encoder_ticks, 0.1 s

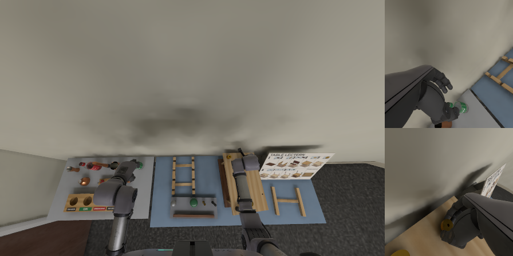R joints -10 3 90 -17 -68 75, 361 -336 188, -1 27 -96, 38 -89 -25, 22, tips 16 29 124, 22 66 126, 5 65 125, -12 42 56, -28 39 52. L joints -35 8 138 0 -70 0, 271 306 351, -7 12 -99, -99 7 8, 42, tips 15 -19 124, 23 -75 126, 5 -75 125, -11 -40 66, -27 -37 59. Torso joints 765. Base. Head 0 67. Camera 218 0 1074, 39 0 -92, 0 -100 0
1929,2082,3075,1849,1274,2905,22,16,29,124,22,66,126,5,65,125,-12,42,56,-28,39,52,1648,2144,3613,2050,1257,2051,42,15,-19,124,23,-75,126,5,-75,125,-11,-40,66,-27,-37,59,765,0,0,2048,2048,2810

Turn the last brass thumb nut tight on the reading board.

1953,2064,3052,1810,1214,2983,7,17,46,118,21,55,122,5,56,121,-12,42,56,-27,40,51,1646,2145,3613,2051,1258,2053,42,15,-19,124,23,-76,126,5,-76,126,-11,-40,66,-27,-37,59,765,0,0,2048,2049,2810
